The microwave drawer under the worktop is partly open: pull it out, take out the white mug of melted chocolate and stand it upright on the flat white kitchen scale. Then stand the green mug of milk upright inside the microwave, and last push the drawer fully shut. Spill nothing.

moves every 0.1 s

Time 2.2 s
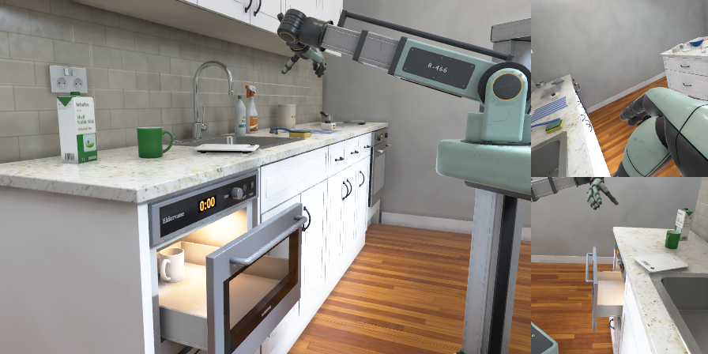C510 R531471612472561574591492541096t515488623i521606624m504606625r487607622e543453552

hold
R499502500
R499506500e500506500
R500513499e500514500
R500521499e501521500
R500527499e501527499
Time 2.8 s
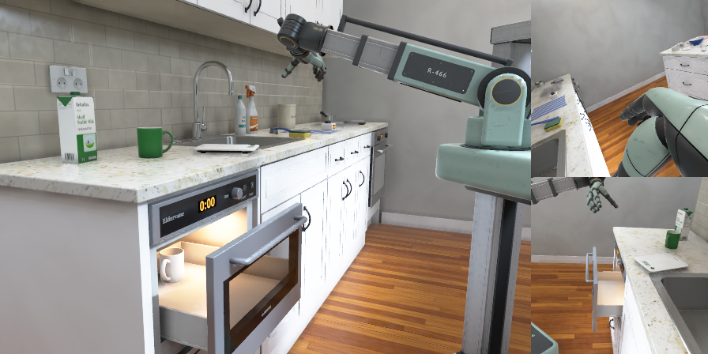C510 R531475612472561574591492541096t515488623i521606624m504606625r487607622e543457552

R499528500e500528500
R499527500e500527500
R499526500e500527500
R499526499e500526500
R499523499e500524500
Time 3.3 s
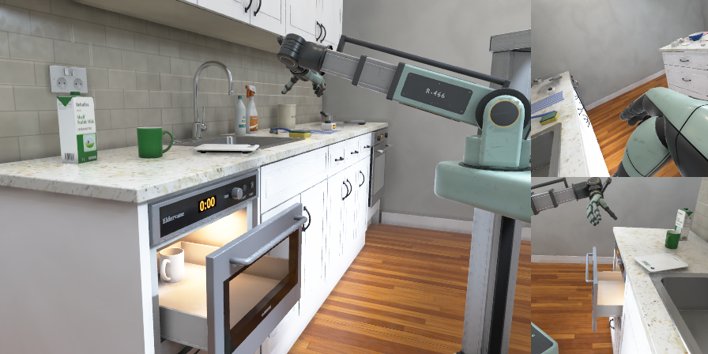C510 R531488612472561574591492541096t515488623i521606624m504606625r487607622e543470552

R500524499e501524499
R500525500e500526500
R500526500e500527500
R499526500e500527500
R499526499e500526500
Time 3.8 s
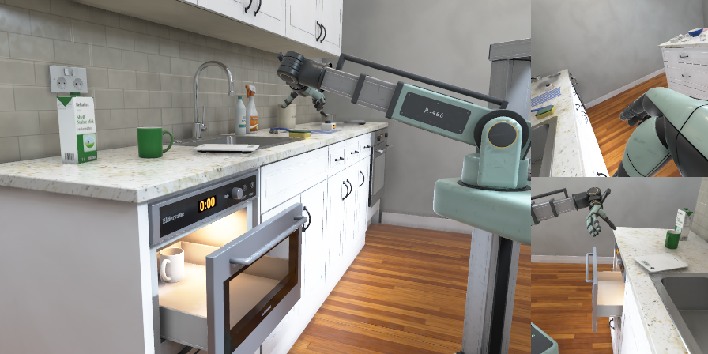C510 R531500612472561574591492541096t515488623i521606624m504606625r487607622e543482552

R499523499e500524500
R500520499e500521499
R500514500e500516500
R500508500
hold
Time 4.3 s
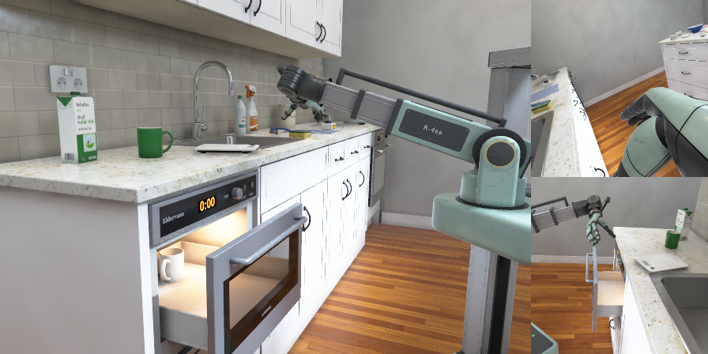C510 R531508612472561574591492541096t515488623i521606624m504606625r487607622e543490552

hold
hold
hold
hold
R497504492501498498500t500501500r500498500
R494508483502495496500t500508502i500495501m500497500r500496500
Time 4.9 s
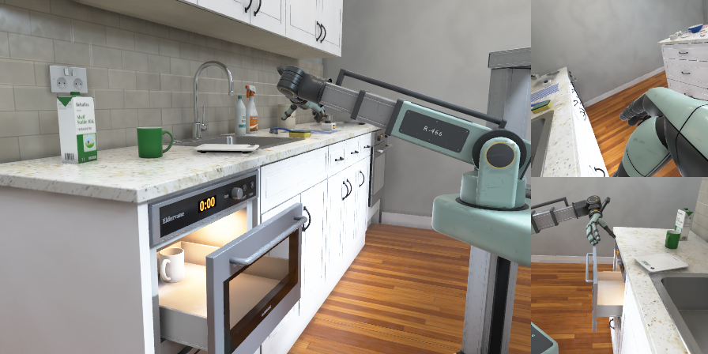C510 R531509612472561574591491541096t515488623i521606624m504606625r487606622e543491551

R490515470503491492500t500501500i500499500m500499500r500499500
R487521460504488489500t500502501i500497501m500496500r500497500
R485525449506486487500t500504501i500497501m500499500r500497500
R485528443507484486500t500514502i500491502m500496500r500494500
R487528439508482485500t500502500i500498500m500499500r500499500
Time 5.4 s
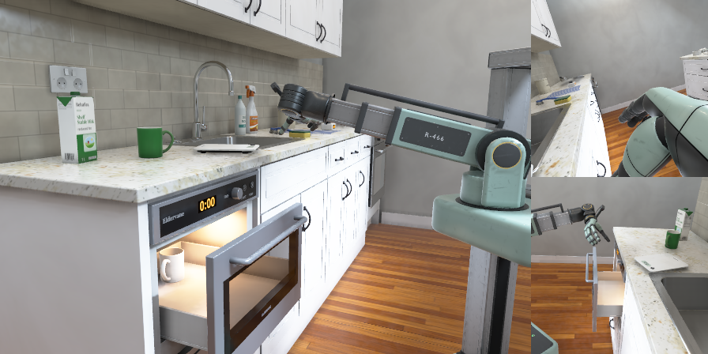C510 R526518593469560574579473555089t515496625i521599626m504603625r488601622e545503533

R488528438508481484500t500501499i500498499m500496500r500498500
R489527438508481484500t500498499i500499499m500495500r500497500
R490526438508481485500t500502500i500496500m500495500r500495500
R491526438508481485500t500503500i500497500m500495500r500495500
R491526438508481485500t500507501i500496501m500498500r500495500
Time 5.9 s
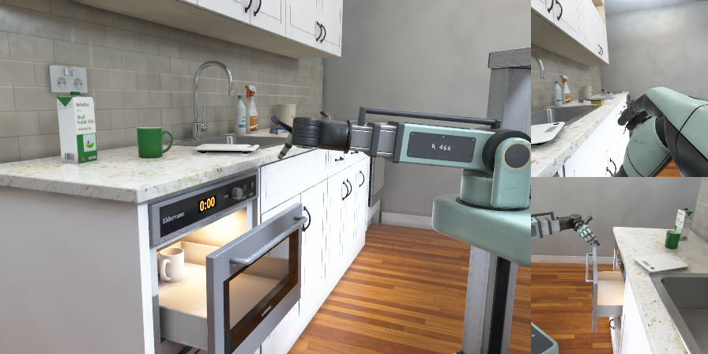C510 R521529567463559572554450568082t515499625i521595626m504597625r488596622e553519509

R489527438508482485500t501522500i500488501m500494500r500496500
R489528438508482485500t500501500i500498500m500498500r500498500
R488528438508482485500t500499499i500499499m500495500r500497500
R489528439509482485500t499494499i500501499m500495500r500496500
R488528439509482485500t500500499i500498499r500496500
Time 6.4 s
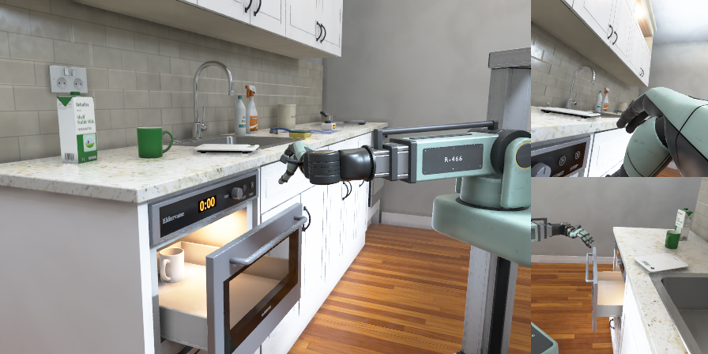C510 R516543536457558569516430569069t515506625i521589626m504590625r488590622e561532489

R489528439509481484500t500506500i500496500m500498500r500495500
R489528439508482484500t501522498i500488500m500494499r500496500
R489528439508482485500t500502500i500497500m500497500r500498500
R489529439509482485500t500499500i500498500m500495500r500497500
R489530439509481485500t499494501i500499500m500495501r500495500
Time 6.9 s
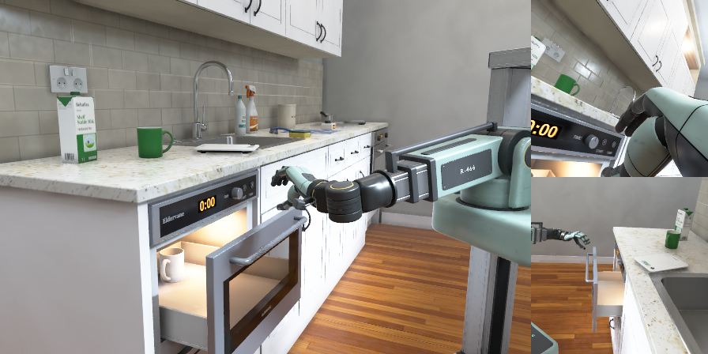C510 R511556508452559565481421557053t515514624i521582625m504584625r488585622e566543472

R489530439509482485500t500499500i500498500m500496500
R489530440509482485500m500499500r500499500
R490529443509483486500t500503500i500497500m500498500r500498500
R490528449509484487500t500505500i500497500m500498500r500495500
R491524461507487490500t501520497i500489499m500493499
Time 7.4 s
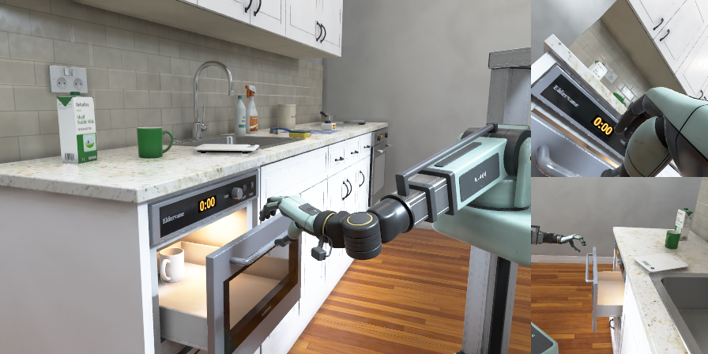C510 R507569481448560561450421535048t515515625i521578625m504579625r488579622e569553458

R491521474505490492500t500501500i500498500m500498500r500498500
R490517491t499500500i500497500m500496500r500497500
R489514503t500501500i500498500m500499500r500497500
R492509507t501512498i500493499m500497499
Rt500499500i500500501m500498500
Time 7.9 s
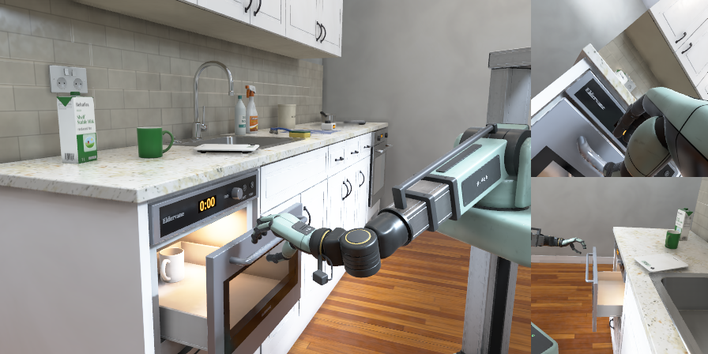C510 R503577476447561559442423527032t515526624i521571625m504574625r488574622e567558456

Ri500502501
R499500501
Rt500497501
hold
hold
R498502503
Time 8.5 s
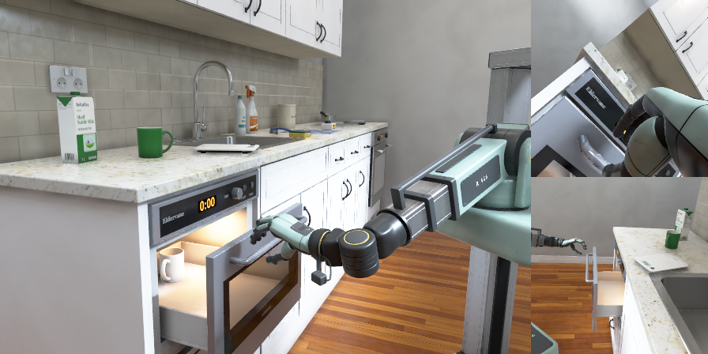C510 R502577477447561559442423527037t515521625i521572626m504573625r488574622e567558456

R496506506
R492511511
R489514513
R488515515
R488515516t500503499i500496499m500499500r500498500
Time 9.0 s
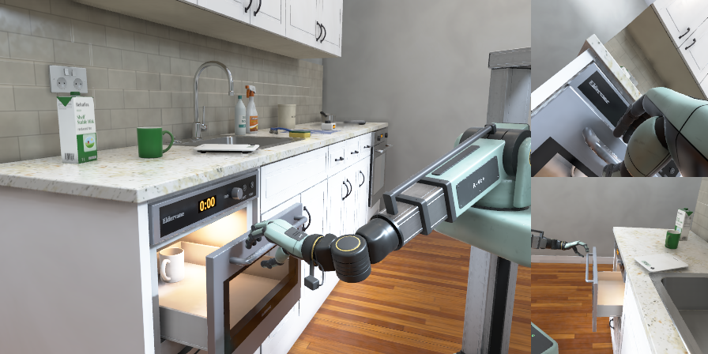C510 R499582481447561559442423527037t515521625i521572626m504573625r488574622e564562459

R489513513500499500500t500506499i500494499m500496500r500495500
R491510510t500506500
R495505505m500496500r500496500
Rt500504500i500498500m500499500
Rt501516496i500491498m500495499
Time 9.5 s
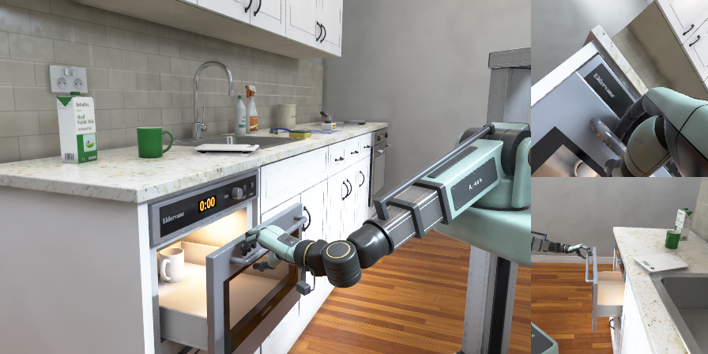C510 R496586485446561558442423526025t515527624i521566625m504568625r488568622e561566463

Rt500501500i500499500m500498500r500498500
Rt500502501i500497501m500496501r500495500
Rt499494502m500497501
Ri500497500m500495500r500495500
Rt500497500i500494500m500494500r500495500
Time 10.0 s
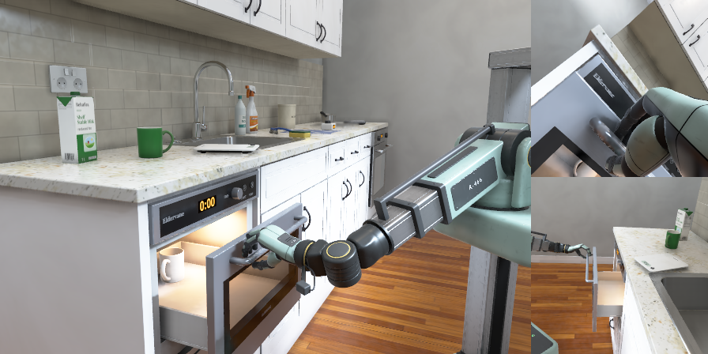C510 R496586485446561558442423527017t515530625i521562626m504563626r488563622e561566463

Ri500494500m500495500r500495500
Rm500495500r500495500
Ri500494500m500500499r500500499
Rt501509498i500495498m500497498r500498499
Rt502523493i499488495m500493497r500496498
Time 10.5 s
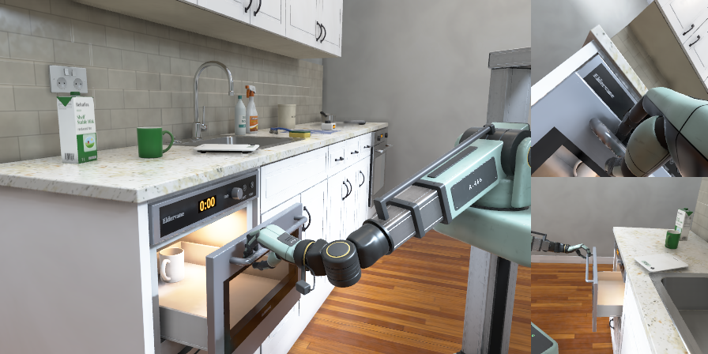C510 R496586485446561558442423526013t515529624i521556626m504560625r488560622e561566463

Rt504536484i498480489m500488495
Rt505539479i498476487m501486494r501494498
Rt505537479m501487493r501493498
Rt505537479m501486494
hold
Rr501493497
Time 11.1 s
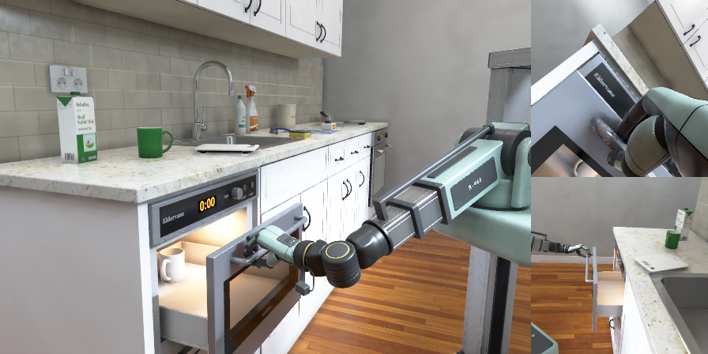C510 R495586486446561559441423526002t516537623i521553624m505557625r488559621e561566463

Rm500487493
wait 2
R505498497
R510498495
R518498492
R524498489
R531498485
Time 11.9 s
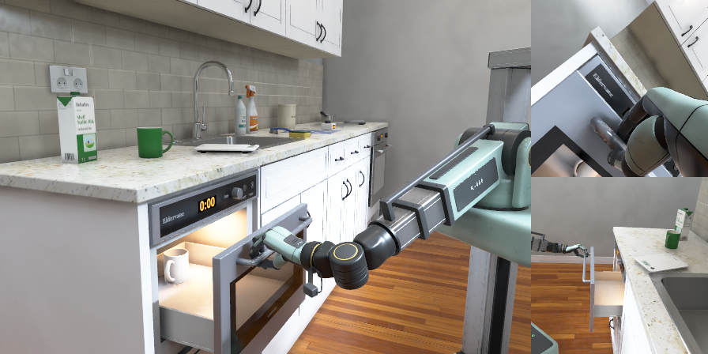C510 R500586483446561559441423526002t516537623i521553624m506557625r488559621e565566462

R537498483
R542498480
R545498479i498478489m499486492r500494498
R546498478
R546498479
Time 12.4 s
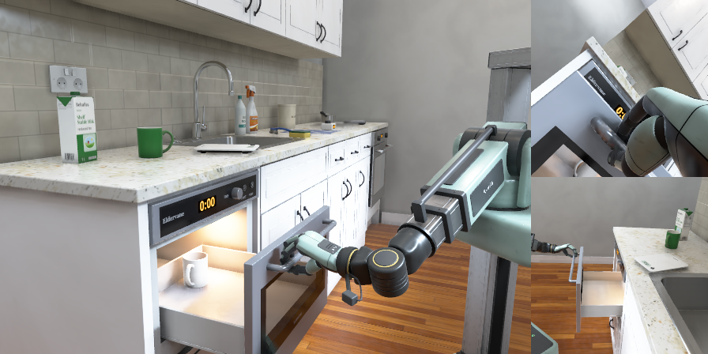C510 R516586476446561559442423526002t516537623i521553624m504557625r487559621e581565456

R544498480
R541498482
R535498484
R529498487
R522498490
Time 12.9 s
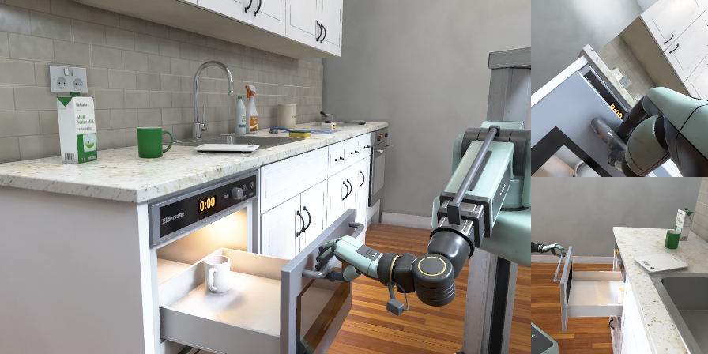C510 R535586467446560558442423526002t515537623i521552624m502556625r487559621e595565451

R516498493
R509498496i498480490r501494498
hold
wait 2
Rt502520492i498490496m502493497r501497499
Rt499500500i499500500m500499500r500499500
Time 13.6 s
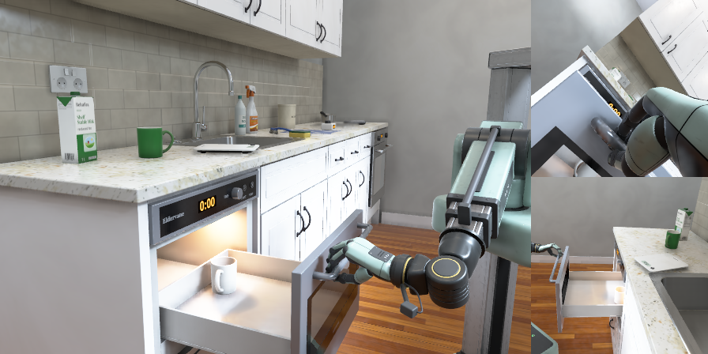C510 R540586465446561559442423526003t515536623i521552625m503556625r488559621e598565449

Rt500499500i500501500m500501500r500501500
hold
Rt500501499i501500499m500501499r500502500
Rt500500499i500500499m500501499
Rt500497500i500505500m499505500r500505500
Rt500496500i500509500m500506500
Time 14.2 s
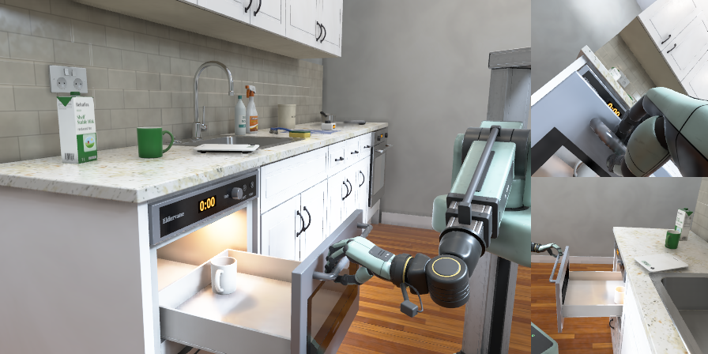C510 R540586465446561558442423527011t515532623i522556624m502561625r487563621e598564449

Rt500495501i499510501m501505500r500503500
Rt500498501i499506501m502502500r500500501
R502497497t500496501i499505501m501503501r500503501
R506492493
R508486489499501499500t500497500i500504500m500504500r500504500
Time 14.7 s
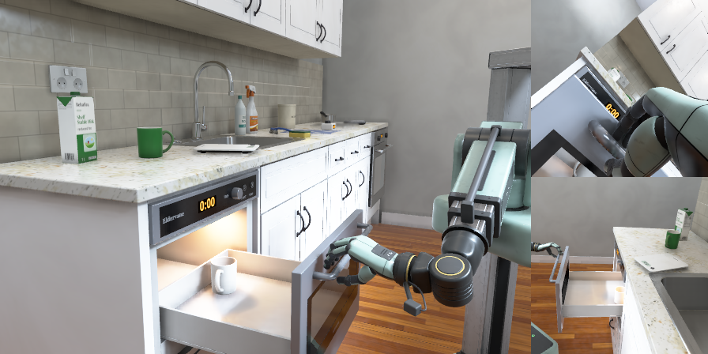C510 R541584463446561558442423527024t515527624i521566626m503566626r487567622e599563448

R506480489497502499500t500497500i500504500m501504500r500504500
R498475494493503499500
R487469500489505499500t500495500i500505500m500505500r500505500
R478464507485506499500t500497500i500503500m500503500r500502500
R472460512483507499500t500495500i500505500m500505500r500505500
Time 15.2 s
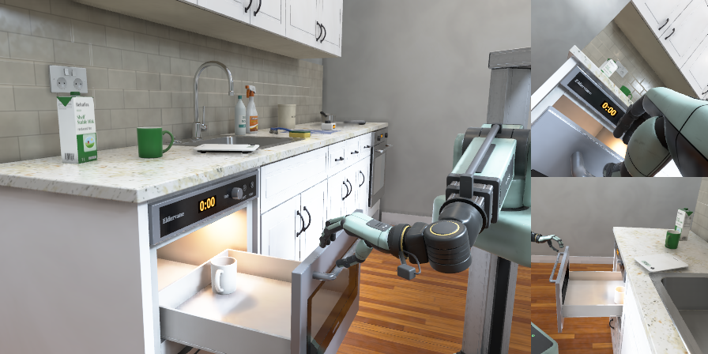C510 R537572462452571552442430542035t515522624i521572625m504572625r487572622e596550446

R468462519481507500500t500498500i500502500m500502500r500502500
R463468525481506501500t500495500i500504500m500505500r500505500
R459479533481505501500t500498500i500502500m500502500r500502500
R457491540482503501500t500495500i500505500m500505500r500505500
R458501545483503502500t500498500i500502500m500502500r500502500
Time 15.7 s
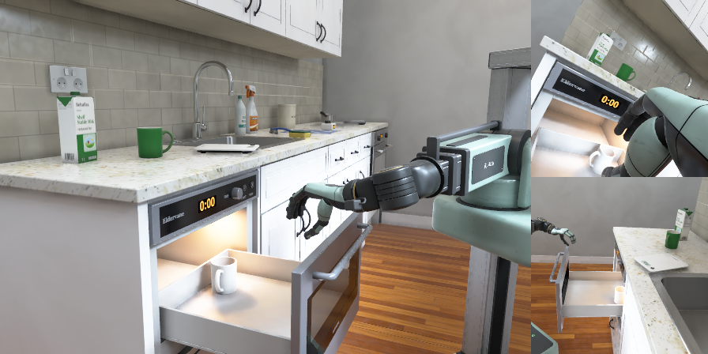C510 R520562475456584532447447566045t515517624i521577626m504578625r487578622e581533457

R460510548485503503500t500495500i500505500m500505500r500505500
R463516550485503503500t500498500i500502500m500501500r500502500
R466521552486502502500t500495500i500505500m500504500r500505500
R471524554486502502500t500498500i500502500m500501500r500501500
R476527555486502502500t500495500i500504500m500505500r500504500
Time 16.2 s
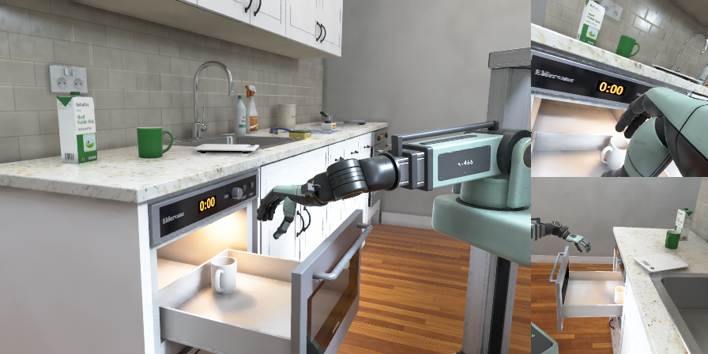C510 R505570497454588514451462579054t515512624i521582626m504581625r487582622e568534478

R481530555486502502500t500498500i500501500m500502500r500501500
R485533556486502501500t500495500i500504500m500505500r500505500
R490535556486502501500t500498500i500502500m500502500r500502500
R494537556486502501500t500495500i500505500m500505500r500505500
R495538555487502501500t500498500i500502500m500501500r500501500
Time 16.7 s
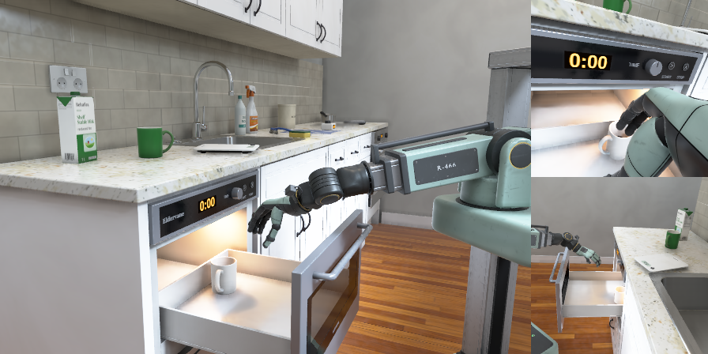C510 R499583519453588496454478586063t515508624i521586626m504586625r487587622e563541502

R493537554488502501500t500495500i500505500m500504500r500505500
R486535553489502501500t500498500i500502500m500502500r500502500
R479532553490503501500t500495500i500505500m500505500r500505499
R473529552491503501500t500493500i500506500m500507500r500507499
R469526551492503502500t500490500i500509500m500510500r500510500
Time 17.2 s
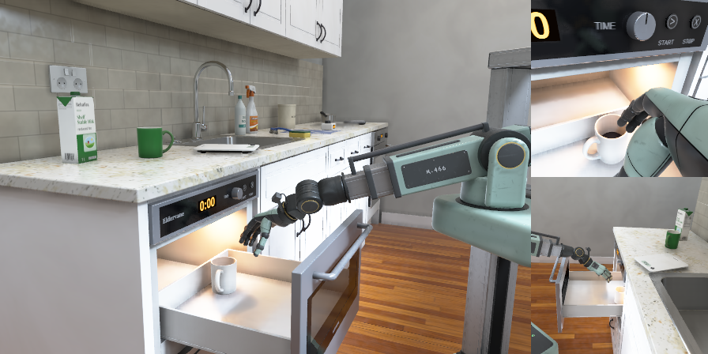C510 R491600545450585481457495590079t515500624i521594626m504594626r487595621e555552525

R467523549494503502500t500489500i500508500m500511500r501509500
R467519546495503502500i500507500r501508500
R470515539497502501500i500505499
R477511530498502501500
R485506519
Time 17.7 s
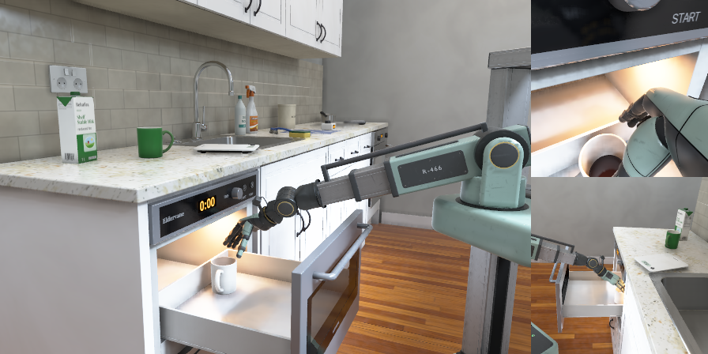C510 R477608563447582477460500592096t515491624i521601626m504603626r488604622e541560542

R493502509
R498500503500500500500i500502499
hold
hold
hold
R498505499
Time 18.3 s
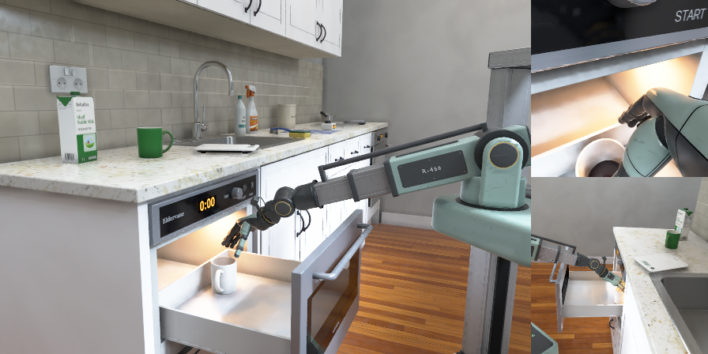C510 R476608565447582477460500592095t515490624i521599626m504603626r488604622e540561545

R495511497
R492520496
R490526495
R488529495
R488529494t500503501i500504499m500499500r500498500
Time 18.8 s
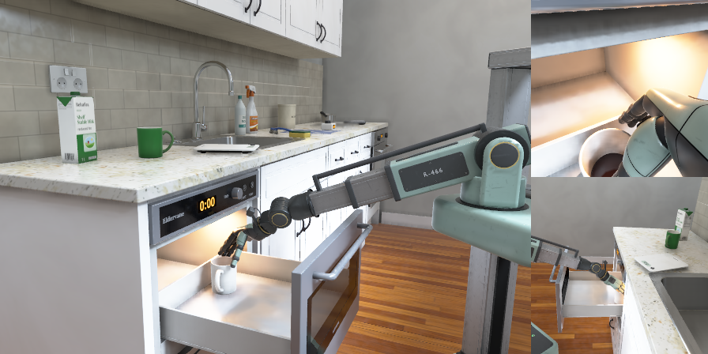C510 R473617563447582477460500592095t515490624i521599626m504603626r488604622e536569544

R490524495m500501500r500497500
R493518497t501510502i500499500m500498500
R496510498t500501500i500501500m500499500
Rt500504501i500498501r500498500
Rt500515502i500492502m500496500r500497500
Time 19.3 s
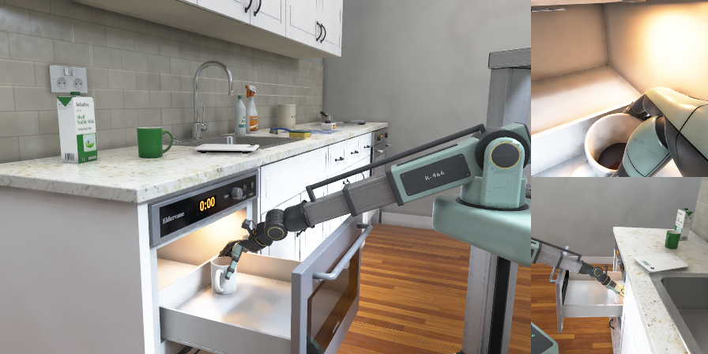C510 R470624562447582477460500592093t515494625i521603625m504602626r488601621e533575543

Rt500529503i500483504m500492501
Rt502545500i499473504m500488501
Rt502545498i499471503m500489500
R499501500i499470503
Rt503542497i499472504
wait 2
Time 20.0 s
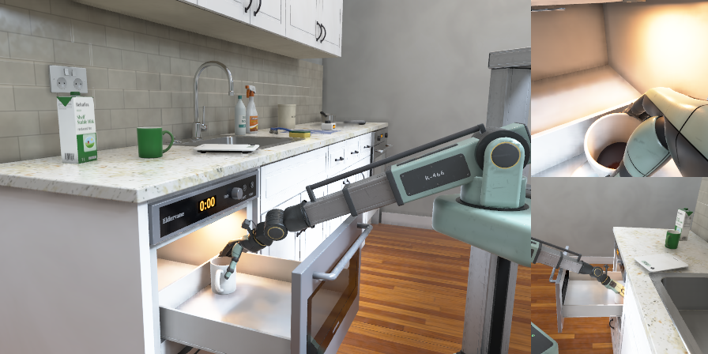C510 R470624562447582477460500592079t514503626i522602625m504592626r488599621e533575543

R500497500
R500492499
R503485498t504540498i498471504
R506480497
R508480496t507540497
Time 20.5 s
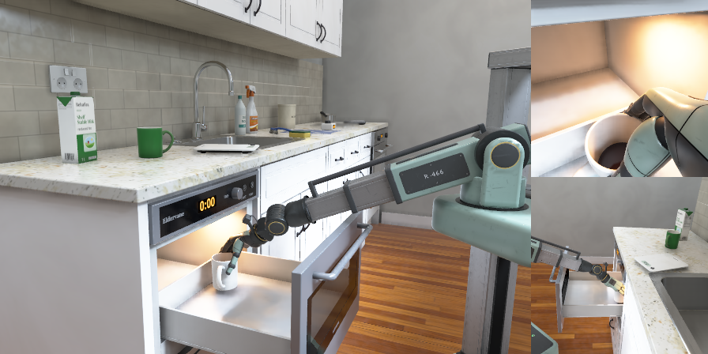C510 R472619561447582477460500592079t512503626i521602625m504592626r488599621e534572542

R508485496
R505490498
hold
R500497500
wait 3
R505493498
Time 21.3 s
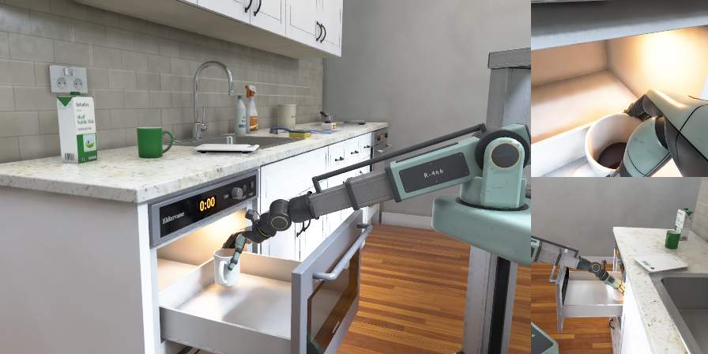C510 R473617560447582477460500592078t514503626i521602625m504592626r488599621e536568541

R512488498t507540497
R522482501500499500500
R531479507500498500500
R541475513500497500500
R548472518500496500500
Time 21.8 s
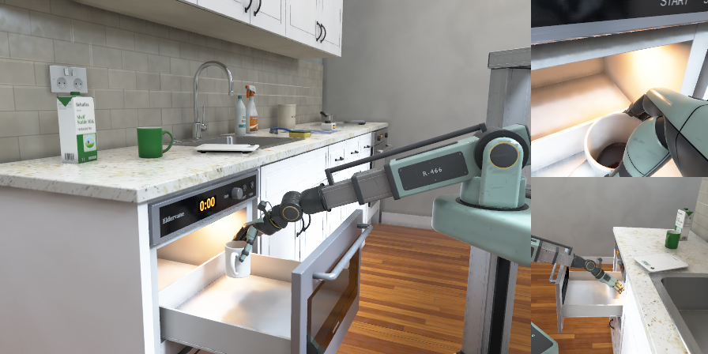C510 R484609562448582476458500591078t515503626i521602625m504592626r488599621e547562543

R551468520500496500500
R551465521500495500500
R547461522500495500500t504540497m500495500
R542457523500495500500
R537453523500495500500
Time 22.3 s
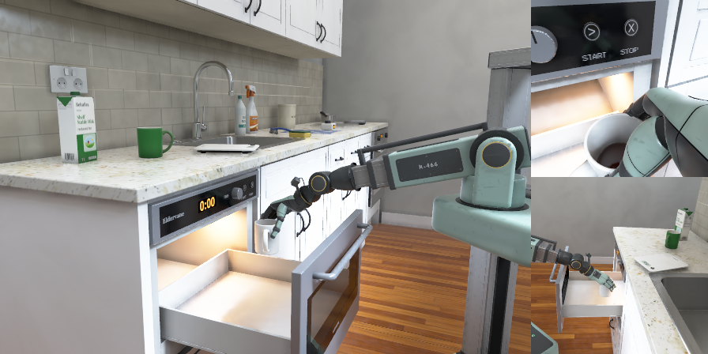C510 R504595571449582473452500588078t515503626i521602626m504592626r488599621e569548551

R532450523500495500500
R528447524500495500500
R524445525500495500500
R520443525500495500500
R517442524501496500500
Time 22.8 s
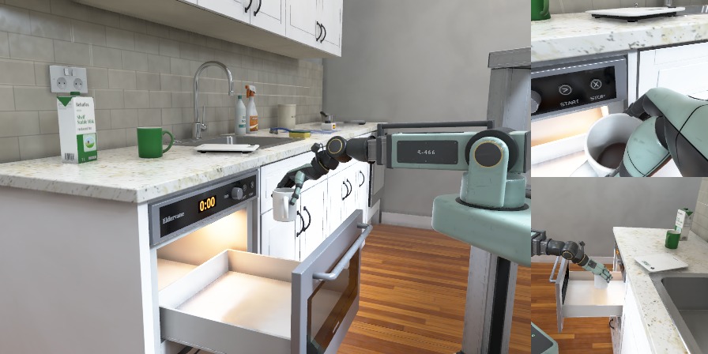C510 R518572581452582468445500584078t514503626i521602626m504592626r488599621e580529561

R514441524501496500500
R512441524500497500500
R509441524
R505440524500501500500
R500439523500503500500
